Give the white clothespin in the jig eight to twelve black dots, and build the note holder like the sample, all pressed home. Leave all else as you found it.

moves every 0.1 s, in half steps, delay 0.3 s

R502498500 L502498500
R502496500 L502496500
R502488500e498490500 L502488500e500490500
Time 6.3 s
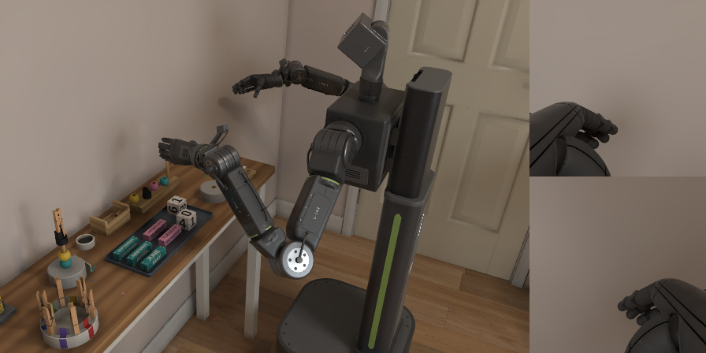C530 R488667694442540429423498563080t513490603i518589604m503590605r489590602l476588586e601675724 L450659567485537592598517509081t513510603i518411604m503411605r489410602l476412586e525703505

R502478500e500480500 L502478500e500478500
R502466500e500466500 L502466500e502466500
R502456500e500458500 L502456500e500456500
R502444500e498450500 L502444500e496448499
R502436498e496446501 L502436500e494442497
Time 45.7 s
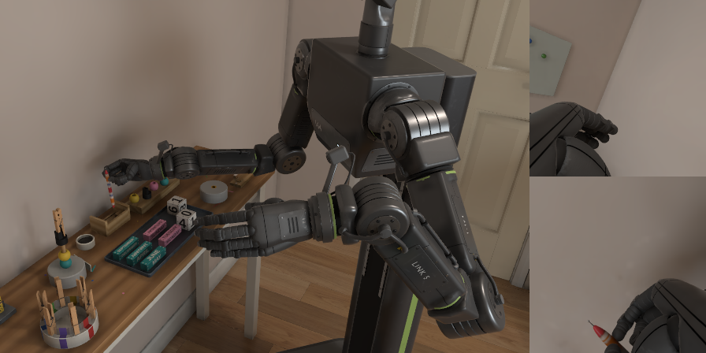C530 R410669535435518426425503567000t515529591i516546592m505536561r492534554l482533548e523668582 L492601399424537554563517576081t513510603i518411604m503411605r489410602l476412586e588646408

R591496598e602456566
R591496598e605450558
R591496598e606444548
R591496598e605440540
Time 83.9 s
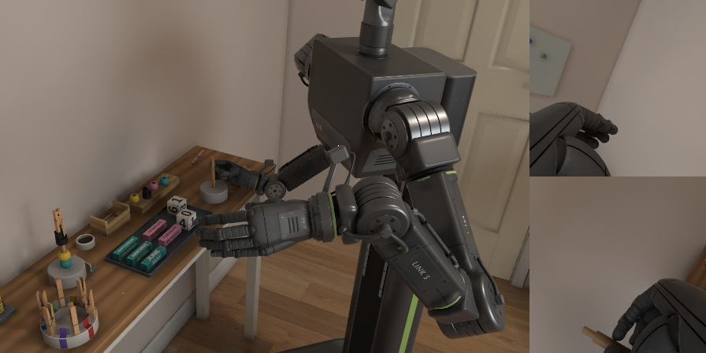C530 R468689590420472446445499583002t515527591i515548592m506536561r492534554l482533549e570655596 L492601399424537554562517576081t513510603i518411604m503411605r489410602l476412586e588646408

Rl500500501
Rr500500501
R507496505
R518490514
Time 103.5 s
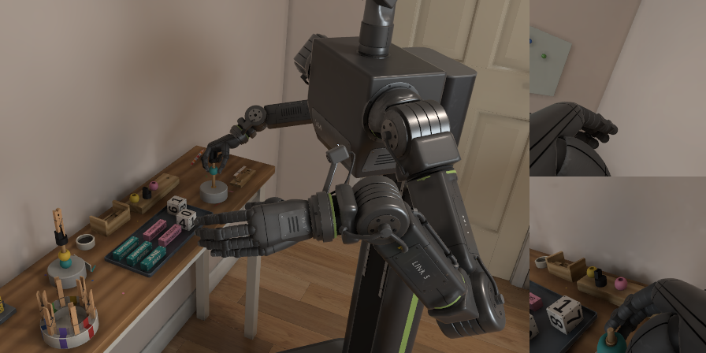C530 R469692591487575435402500519022t513522605i520556605m506557605r491534554l482533548e570641613 L492601399424537554562517576081t513510603i518411604m503411605r489410602l476412586e588646408

R500514500
hold
hold
hold
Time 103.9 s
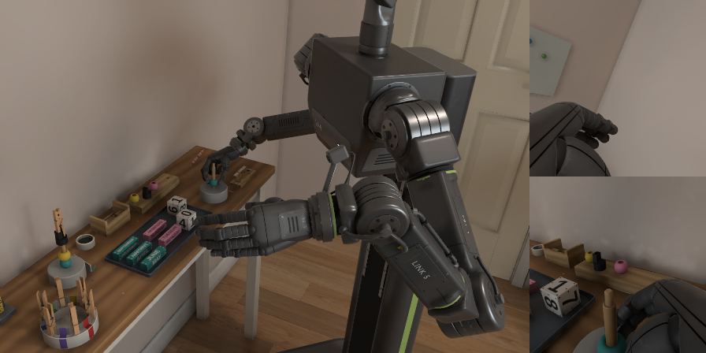C530 R469701591487575435402500519022t513522605i520556605m506557605r491534554l482533548e568646609 L492601399424537554562517576081t513510603i518411604m503411605r489410602l476412586e588645408

Rt500501500
Rt499500500m500499500
R500498502t500499500i500501500m500501500
Rt500498500i500502500m500502500
Rt500497500i500503500m500503500
Rt500496500i500504500m500504500
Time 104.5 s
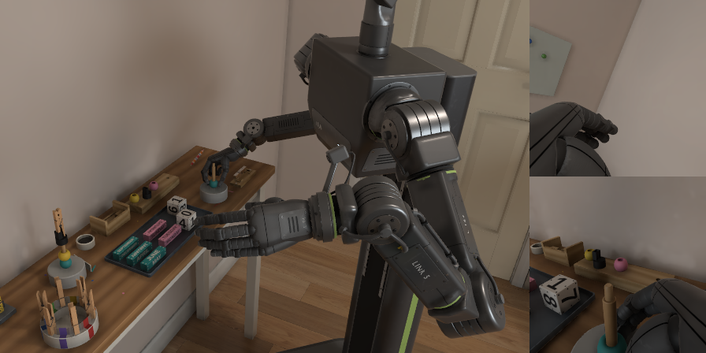C530 R469701591487575435402500520022t513521605i520556605m506557605r491534554l482533548e568646609 L492601399424537554562517576081t513510603i518411604m503411605r489410602l476412586e588645408

Rt500495500i500505500m500504500l500500501
Rt500497499m500502500r500500501
hold
hold
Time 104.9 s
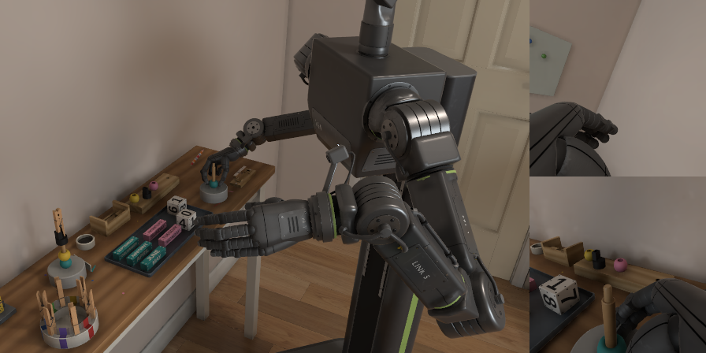C530 R469701591487575435402500520029t512518605i520559605m506560605r491534554l482533548e568646609 L492601399424537554562517576081t513510603i518411604m503411605r489410602l476412586e588645408

R501494506l501500501
R504482516
R506472525t500501500
R506466529
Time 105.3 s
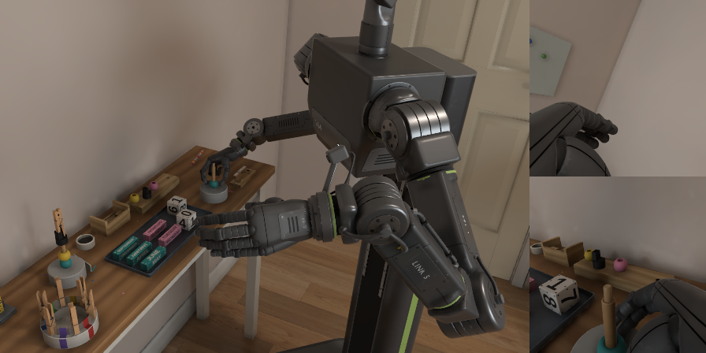C530 R469701591487575435402500520034t512515604i520563605m506562605r491534555l482533549e568646609 L492601399424537554562517576081t513510603i518411604m503411605r489410602l476412586e588645408

R496470541
R478480556
R447490554502500500500
R418492534504500499500
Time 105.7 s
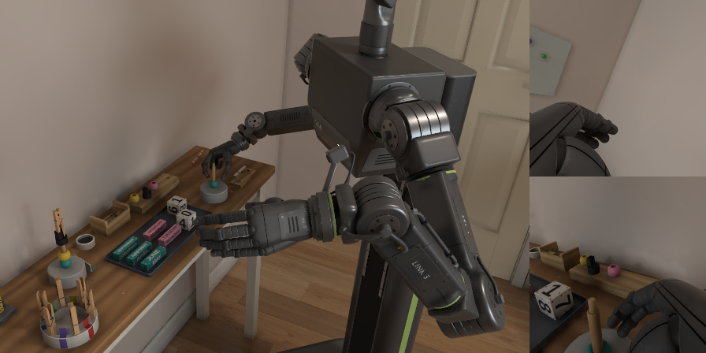C530 R470697596487575435402500520034t512516604i520563605m506562605r491534555l482533550e569644611 L492601399424537554562517576081t513510603i518411604m503411605r489410602l476412586e588645408

R397490502506500499500
R388488477508500499500
R386486462508500499500
R384486454510502499500
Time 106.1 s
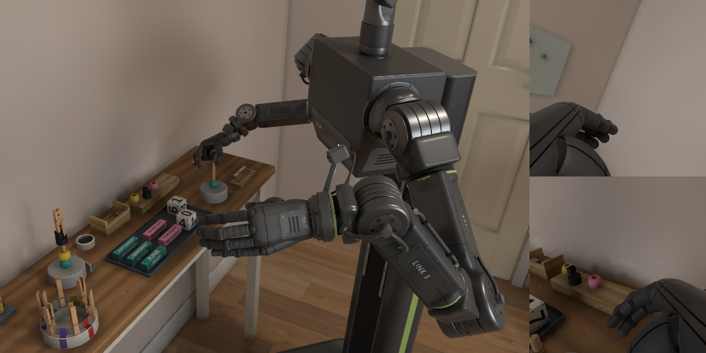C530 R461694603488575436402500519033t512516604i520563605m506562605r491534555l482533550e562644615 L492601399424537554562517576081t513510603i518411604m503411605r489410602l476412586e588645408

R388486449510502501500
R393486440510502501500
R401486429508500501500
R411486416508500499500
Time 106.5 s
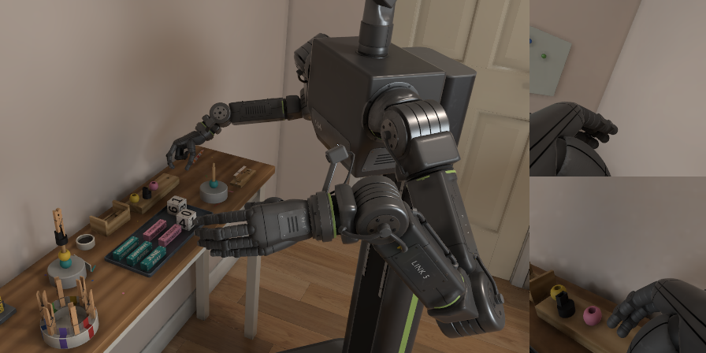C530 R440693597489579439402501519033t512516604i520563605m506562605r491534555l482533550e544645620 L492601399424537554562517576081t513510603i518411604m503411605r489410602l476412586e588645408

R425492410506500499500
R439504414506502499500
R458516431
R477522455502500502500
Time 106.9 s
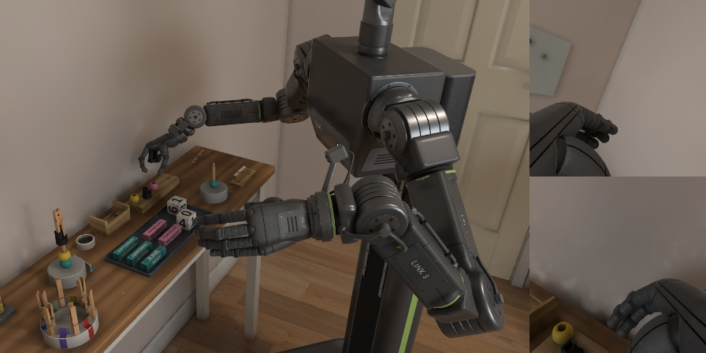C530 R423691585489582443402500519033t512516604i520563605m506562605r491534555l482533550e526647618 L492601399424537554562517576081t513510603i518411604m503411605r489410602l476412586e588645408

R493520477
hold
hold
R502500500
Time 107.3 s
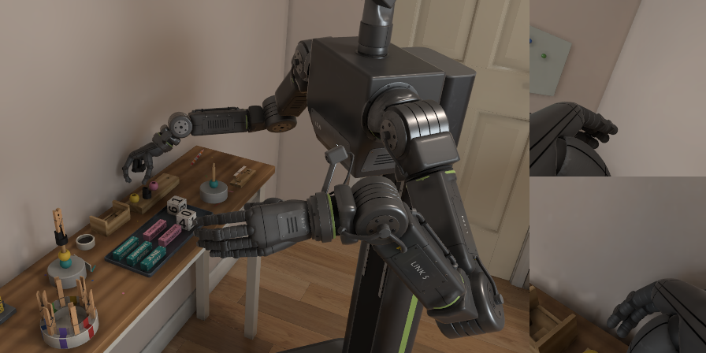C530 R415693575489583445402500520033t512516604i520563605m506562605r491534555l482533550e517651610 L492601399424537554562517576081t513510603i518411604m503411605r489410602l476412586e588645408

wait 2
R502506498
R501516494
R500528488
R500534484
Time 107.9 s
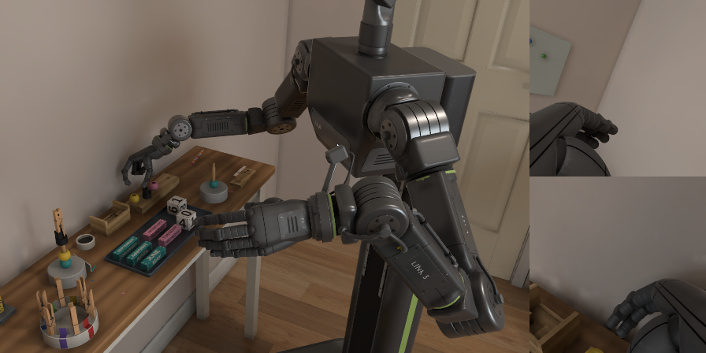C530 R415695574489583445402500519033t512516604i520563605m506562605r491534555l482533550e516652609 L492601399424537554562517576081t513510603i518411604m503411605r489410602l476412586e588646408

R500536484
R500532486
R499524490
R499516494
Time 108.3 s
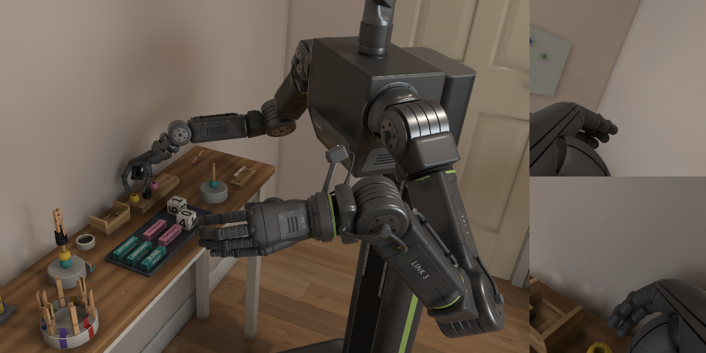C530 R415699572489583445402500519033t512516604i520563605m506562605r491534555l482533550e516654607 L492601399424537554562517576081t513510603i518411604m503411605r489410602l476412586e588645408

hold
hold
R502500502
hold
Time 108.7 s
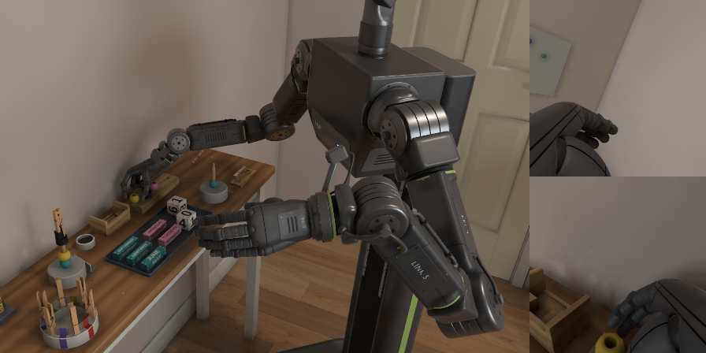C530 R415704570489583445402500519033t512516604i520563605m506562605r491534555l482533550e515655604 L492601399424537554562517576081t513510603i518411604m503411605r489410602l476412586e588645408

hold
hold
hold
R504498501
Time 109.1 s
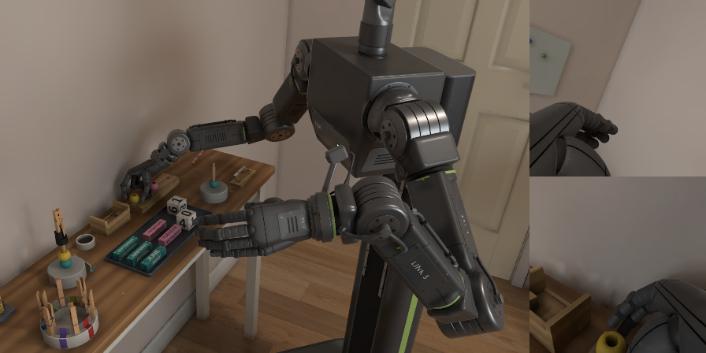C530 R415704570489583445402500519033t512516604i520563605m506562605r491534555l482533550e515655604 L492601399424537554563517576081t513510603i518411604m503411605r489410602l476412586e588646408

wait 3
Rt500502500i500497500m500497500
Rt500504500i500495500m500495500
Rt500504500i500495500m500495500
R502498500500500498500t500504500i500496500m499500500
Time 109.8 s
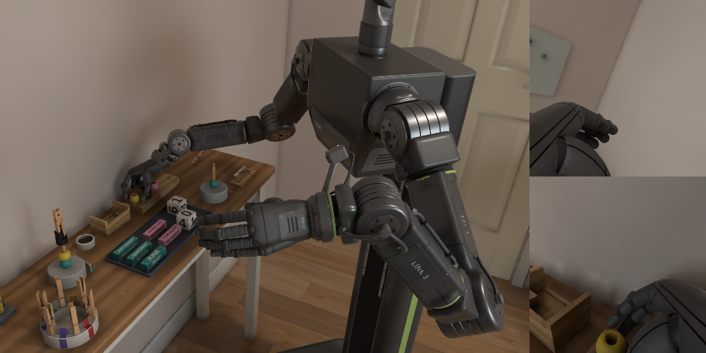C530 R415704570489583445402500519033t512516604i520563605m506562605r491534555l482533550e515655604 L492601399424537554562517576081t513510603i518411604m503411605r489410602l476412586e588646408

Ri499498499m499498499
Rt501507499i499496499m500495499r500500499l500500499
R500496502t501508498i499496499m500494498r500500498l500500498
R500484502t501508498i500495499m500494499
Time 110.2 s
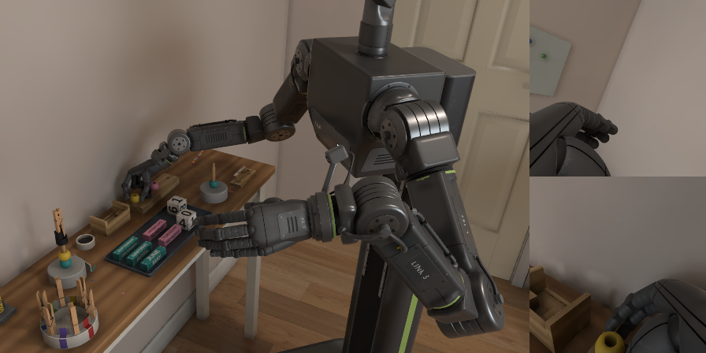C530 R415704570489583445402500519025t513520604i520557605m506559605r491534555l482533550e515655604 L492601399424537554563517576081t513510603i518411604m503411605r489410602l476412586e588645408

R502468502t500509498i500495499r500500498l500500498
R502450500t500510498i499494499m500494499r500500498l500500498
R504438501t500512497i499494499m500493498r500500498
R520434511500492500500t501511497r500500498l501501498
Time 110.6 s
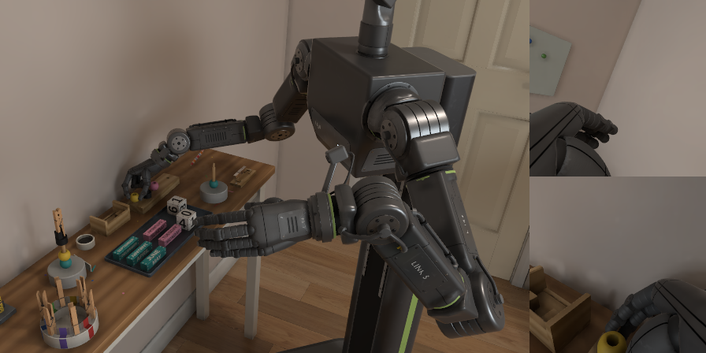C530 R415703570490583445402501519020t513523604i520555605m505557605r491534554l482533549e515655605 L492601399424537554563517576081t513510603i518411604m503411605r489410602l476412586e588646408

R542434524500484500500t500509498i500496499m500495498r500500498
R573442534500480500500t500507498r500500498l500501498
R595448541500480500500t500505499i500498500m500497499r500500498
R609456545500482500500t500504499r500501498
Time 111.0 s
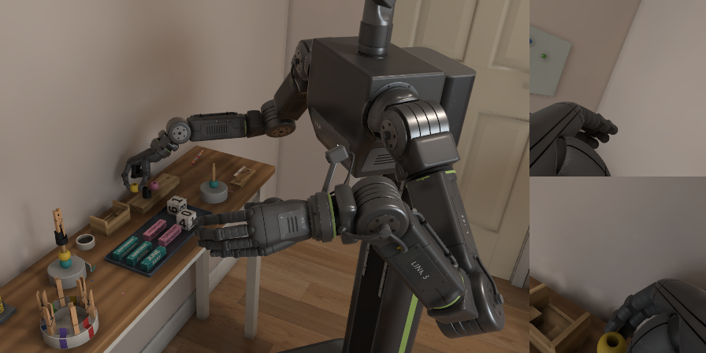C530 R416694571490583445402500519019t513523604i520554605m505556605r492534552l482533546e516653608 L492601399424537554563517576081t513510603i518411604m503411605r489410602l476412586e588646408

R614458547498482500500t500503500i499499500m500498500r500501500
R614462547498484500500t500502500r500500501l500499501
R614464547498486498500r500500502l501499502
R616468546500488498500t501502499i500500499m500499499r500500502l501499502
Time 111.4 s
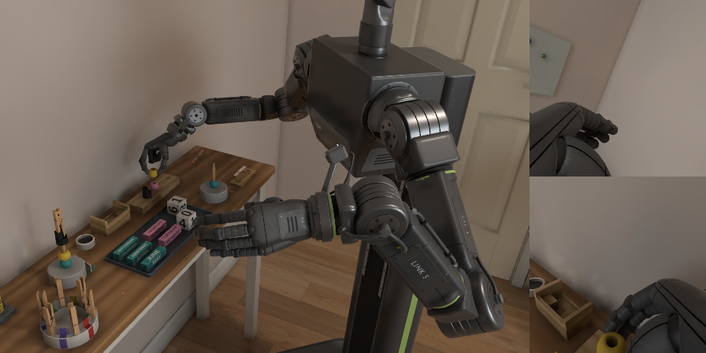C530 R430685577496583445400500508020t513522604i520554605m506556605r492534549l482534544e528645620 L492601399424537554563517576081t513510603i518411604m503411605r489410602l476412586e588646409

R618472548500488500500r500500502l500500502
R614480547500490500500r500500502l500500502e612486480
R603488544500490500500t500503500i500499500e603512457
R573502528t500507499i500497500m500497499e570528452
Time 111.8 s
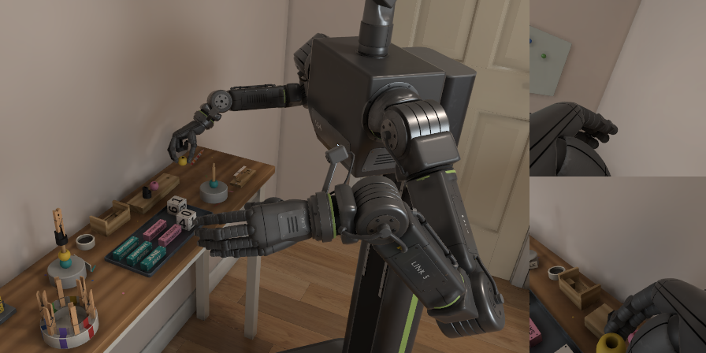C530 R450678584500583444400500500021t513521605i520554605m506556606r492535551l482533546e546637625 L492601399424537554563517576081t513510603i518411604m503411605r489410602l476412586e588645408

R538514515t500512497i499495499m499495498r500500498l500500498e535532461
R513516504t500510498
Rt500507498i499497499m500496499r500500498
Rt500504499m500497499r500500498l501501498
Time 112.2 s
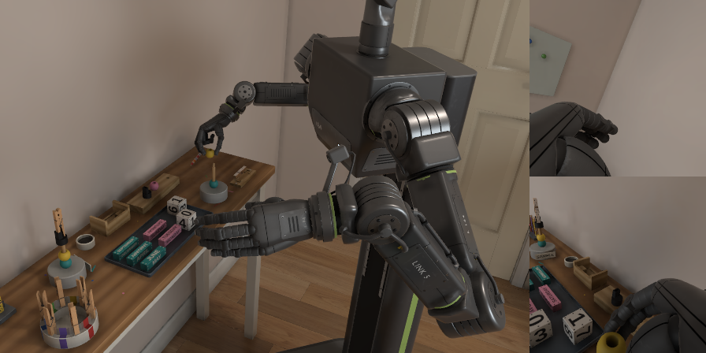C530 R467675591503583445400500495021t513521604i520555605m506556605r492535553l482533548e564637620 L492601399424537554562517576081t513510603i518411604m503411605r489410602l476412586e588645408

Rt500503500i500498500m500498500l500501499
Rt500503500i500499500
R500500500t500502500r500500501l500500501
R500504500m500499500r500500502l501499502
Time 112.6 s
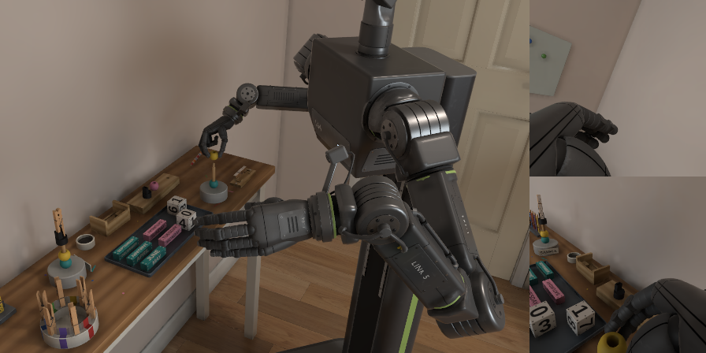C530 R469678592504583444400500494020t513522604i520554605m505556605r492535550l482534545e565640617 L492601399424537554563517576081t513510603i518411604m503411605r489410602l476412586e588646408

R500510498r500500503l501499502
R500518498t500501500l500499502
R500526498i500499500
R500532500r500500501l500500501
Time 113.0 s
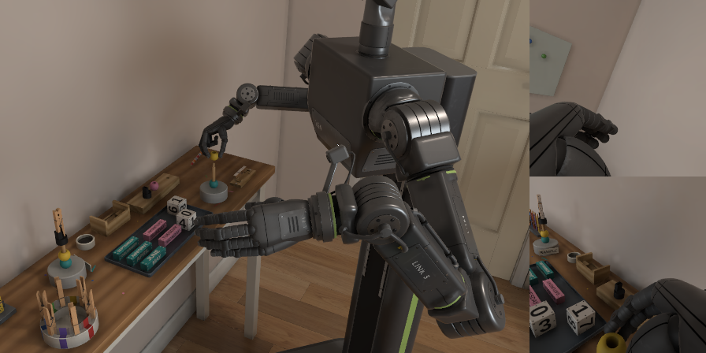C530 R469678591504583444400500494021t513521605i520554605m505556605r492535551l482534546e565640617 L492601399424537554562517576081t513510603i518411604m503411605r489410602l476412586e588646408

R500536500
R500542502
R502548500i500500499r500500501l500500501
R502552500
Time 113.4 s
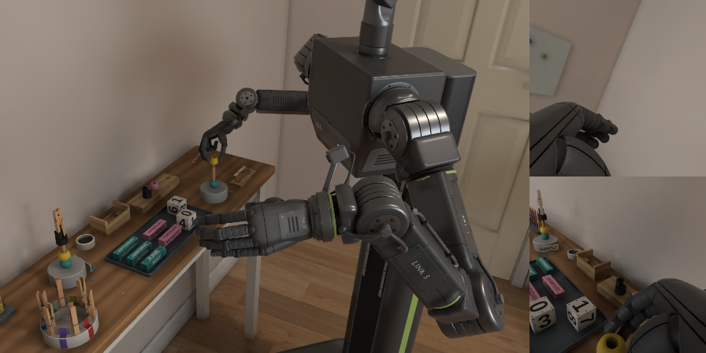C530 R469682591504583444400500493022t513521605i520554605m505556606r492534553l482533548e565641616 L492601399424537554562517576081t513510603i518411604m503411605r489410602l476412586e588646408

R502550500
R500538500
R500524500
hold
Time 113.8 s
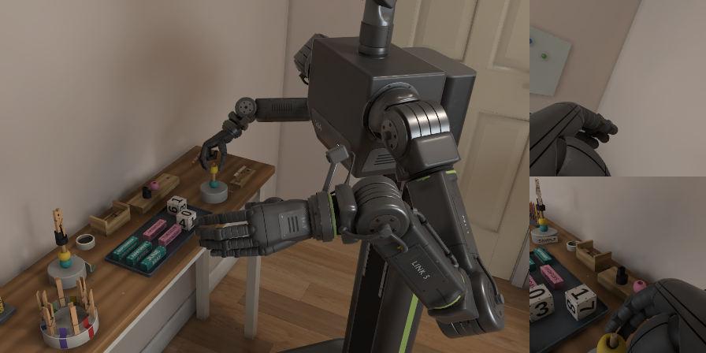C530 R469690591504583444400500493022t513521605i520555605m505556606r492534554l482533549e564644614 L492601399424537554562517576081t513510603i518411604m503411605r489410602l476412586e588646408

R502504502
hold
hold
R500500500i500499501
